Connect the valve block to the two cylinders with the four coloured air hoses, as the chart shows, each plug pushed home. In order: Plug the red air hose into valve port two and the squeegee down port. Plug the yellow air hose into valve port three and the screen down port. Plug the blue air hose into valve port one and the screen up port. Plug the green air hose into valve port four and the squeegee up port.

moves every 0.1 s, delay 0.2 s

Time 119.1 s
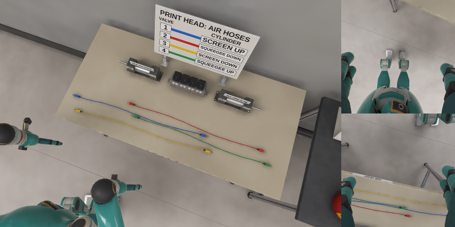C576 R451738234500600500400500505126t500425646i512574647m488574647e466698163 L361745279500600500600500496126t500575645i512426647m488426647e296719268

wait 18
R498500501501500501500t500501500i500499500m500499500 L501500499499500499500t500499500i500501500m500501500
R490501508504497506500t500509500i500491500m500491500e516513508 L508500494496500494500t500491500i500509500m500509500e496500500
R480501516507494512500t500512500i500488500m500488500e531526517 L516500488491499488500t500488500i500512500m500512500e492499500
R472499523510493517500t500511499i500489499m500489499e531529521 L523497483487498483500t500489500i500511500m500511500e488498499
R467496528513493520500t500508499i500490499m500490499e523523517 L527493480484497479500t500492500i500511500m500511500e488505502
R465490530516493521500t500506500i500489500m500489500e516518513 L528486478482495477500t500494500i500511500m500511500
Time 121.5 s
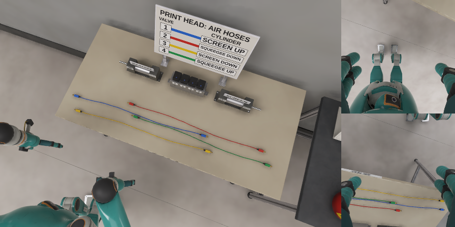C576 R445738239487599508401487498111t500435646i512563647m488563647e472704166 L367744275513599491599487497111t500565646i512436647m488436647e294719268

R465485531517495522500t500506500i500488500m500488500 L528479479481494476500t500494500i500511500m500511500
R469480532517497522500t500506500i500488499m500488499 L527474482480493477500t500494500i500511500m500511500
R473476532518498521500t500507500i500488494m500488494 L525469485480493477500t500493500i500511496m500511496
R477473531519500520500t500508500i500487489m500487489 L522466489480492477500t500492499i500511491m500511491
R481470529519502520500t500509500i500487486m500487486 L518462492479492478500t500492500i500513485m500513485
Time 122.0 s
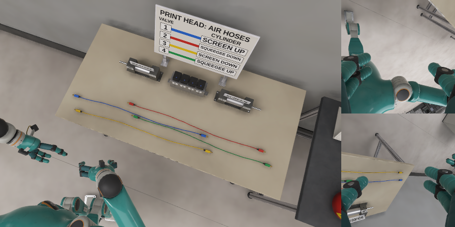C576 R426730257448579532414452480083t500446646i512546646m488546646e481713174 L383733263554576464584449519085t500555646i512453647m488453647e290726270

R487467528518503519500t500509496i500489490m500489490 L514459497478492479500t500491496i500511488m500511488
R492466528517504519500t500509492i500490495m500490495 L511457501478491480500t500491493i500511493m500511493
R498466527517506518500t500509488i500491498m500491498 L507456506477491481500t500491489i500510497m500510497
R502465525516508517500t500512487i500494499m500494499 L503455510477491481500t500488487i500506499m500506499
R507465523515509517500t500510492i500495500m500495500 L499456515476490482500t500490491i500505500m500505500
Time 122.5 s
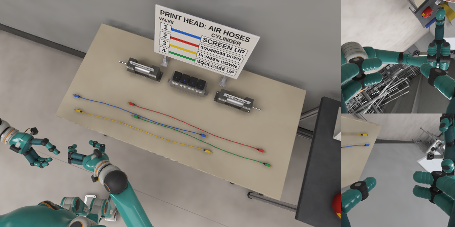C576 R417711273428541556434434464049t500460640i512527631m488527631e484718177 L393710261583530454554436555051t500541641i512472631m488472631e287736273

R511468522513510517500t500508496i500497500m500497500 L496458520476490483500t500492495i500504500m500504500
R517470521512511517500t500506499 L492461525475491484500t500494499
R521472520511512516500t500505500 L489463528474491485500t500495500
R524476519509513515500t500504500 L486467533474490486500t500496500
R527480518507514515500t500505499i500497499m500497499 L484472535474491487500t500495499i500502499m500502499
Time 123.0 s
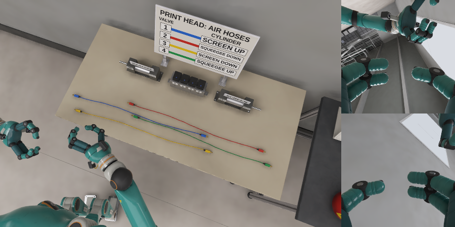C576 R423692286433502574450425457029t500474629i512520631m488520631e485720177 L391685272593482468522457588030t500527629i512479631m488479631e284744273

R530485517505514514500t500501500i500499500m500499500 L482478539473491488500t500497500i500501500m500501500
R533490517503515513500t500504499i500497499m500497499 L481483542473490489500t500498499i500502499m500502499
R535495516501515513500t500501500i500501500m500501500 L480490544473490490500t500495497i500505498m500505498
R535500514499515513500 L479495544472491491500t500499500i500499500m500499500
R536506513497516512500 L478502545471491493500i500498501m500498501
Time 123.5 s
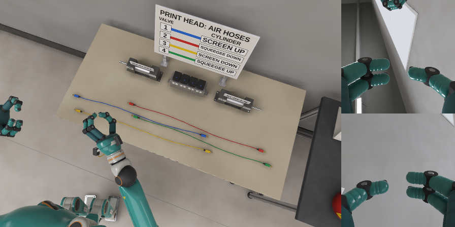C576 R440683296458479588460417461022t500479629i512518630m488518630e485719176 L381672295588453502499504600023t500521629i512481630m488481630e276745272

R536511512495516511500 L478509545471490494500
R536517511493515511500 L477517544472490496500t500501501
R535522510491515510500 L477523543471490497500
R534526507489515509500 L476529540471489497500
R532530505487514509500e473468498 L475534537471489498500
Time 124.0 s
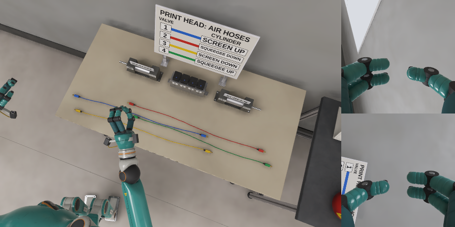C576 R461689304489482598471406480023t500479629i512520630m488520630e480711173 L367677320578455544486556582023t500521629i512480630m488480630e262734265

R530534502486514509500e470467502 L474539533471489500500
R527537500485513508500 L475542528472490501500
R521534498486510506500e479480505 L478539520476491501500
R516528497488508504500e491492504 L482533513480493502500
R514525496489507504500e497497503 L485529510483494502500
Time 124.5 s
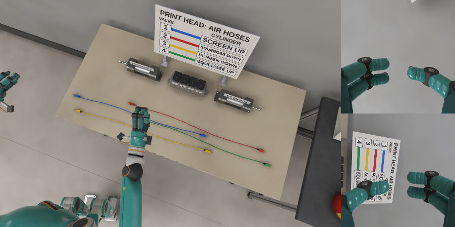C576 R478708306516508598485402510023t500479629i512520630m488520630e466695173 L353698339565485575477589538024t500521629i512480630m488480630e254718256

R512526494489506505500e498498503 L484530507483493502500
R510530492487506505500e498498502 L482534505481493502500
R510531491486506504500e498498503 L481536504481493503500
R510534488484506505500e501500503 L478540501479492504500
R509541483481507506500e511509501 L474547496475490504500e498493493
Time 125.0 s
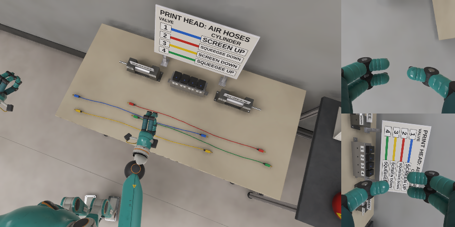C576 R486724302526531591495406533023t500479629i512520630m488520630e464693175 L343716344555514583472596502024t500521629i512480630m488480630e253709249

R506545479479506507500e522520499 L470551491473490505500e492505497
R503545476478505507500e526526500 L468553486473490506500e491508498
R500542474478504507500e524526501 L469550480473490506500
R498540471478504507500e518520503 L469547475473490507500
R495538469477503507500 L468543470474490507500
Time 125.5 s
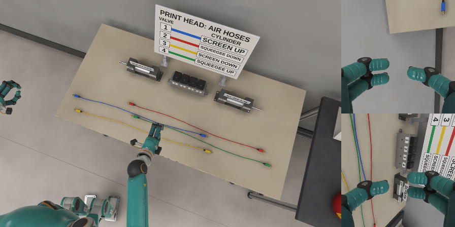C576 R489747291529565570511425565023t500479629i512520630m488520630e472700175 L326744339537556574468582453024t500521629i512480630m488480630e250707246

R492536467477502508500 L467541466474491507500
R490533466478501509500 L468538463474491508500
R488530466478500509500 L469534460474492508500
R486527467479499509500 L471529460476493508500
R486523469482498509500 L474526462478494508500e497500497
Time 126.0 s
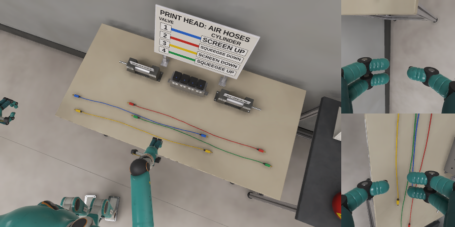C576 R485768272519591536522460589023t500479629i512520630m488520630e477706176 L308768319517589542471545416024t500521629i512480630m488480630e246709243

R487520472484498509500 L478522465481495507500
R487518476486498508500 L481518469483496506500
R489518481489498506500 L485518475486496505500
R492519487492498505500 L489518482490497503500
R495515492495499503500 L494514489494499502500
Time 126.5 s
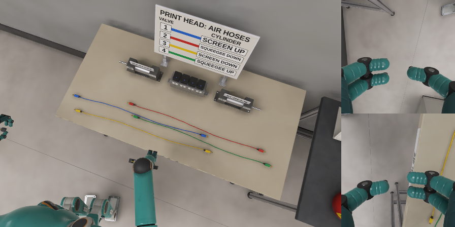C576 R477780256504600506521493597023t500479629i512520630m488520630e478707179 L296781298503600507477508403024t500521629i512480630m488480630e243710241

L498507496
R500501499
hold
hold
hold
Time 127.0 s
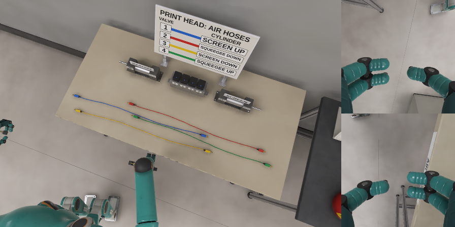C576 R475785253500600500520500598023t500479629i512520630m488520630e479708180 L293785294500600500478500402024t500521629i512480630m488480630e242712242

B501498500
B502495499
B503492499
B504490499
B505487498
B506485498
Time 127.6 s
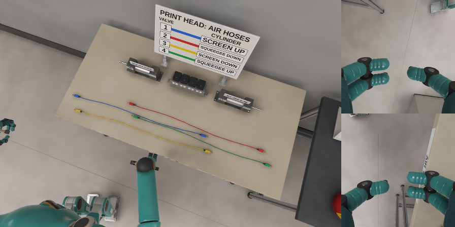C576 R478785254500600500520500598023t500479629i512520630m488520630e481708180 L296785295500600500478500402024t500521629i512480630m488480630e244712243

B507483498
B508480497
B509478497
B510476497
B511474496
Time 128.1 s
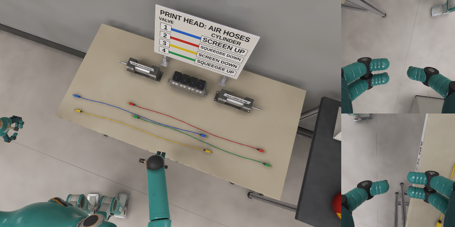C576 R488785256500600500521500598023t500479629i512520630m488520630e490708182 L307785299500600500477500403024t500521629i512480630m488480630e254712247

B511473496
B512471496
B513469496
B513467495
B513466495
